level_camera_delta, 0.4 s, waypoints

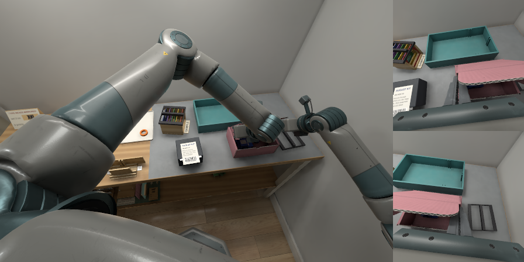R 382 577 482, -8 81 58, 99 1 12, 2. L 191 578 455, -8 81 59, 99 -1 15, 4. Base. Head 21 51. Camera 729, 0 78 62, 100 0 0

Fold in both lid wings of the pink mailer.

R500508493508500501499 L502508494509500501511 B500500500 E499500
